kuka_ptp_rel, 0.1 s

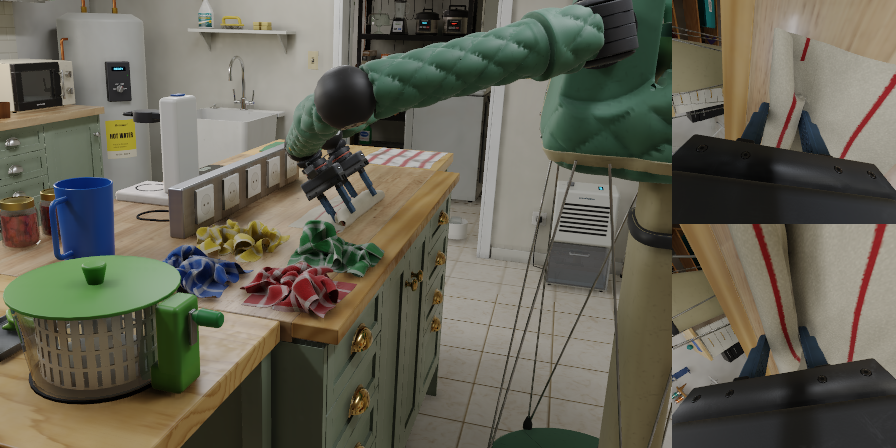R joints 75 31 -101 94 107 -88 -29, 647 -66 939, -58 -1 -81, 81 0 -58, 41. L joints 75 37 -101 96 106 -89 -33, 649 135 939, -58 0 -82, 82 0 -58, 41. Torso joints 859. Base. Camera 139 1725 1400, 30 -91 -28, -95 -32 2

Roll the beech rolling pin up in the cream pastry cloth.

R: PTP_REL {A1 0.08, A2 0.28, A3 -0.02, A4 0.76, A5 -1.08, A6 0.83, A7 0.40}
R: GRIP(34.7)
L: PTP_REL {A1 0.06, A2 0.20, A3 -0.02, A4 0.56, A5 -0.88, A6 0.60, A7 0.38}
L: GRIP(35.7)
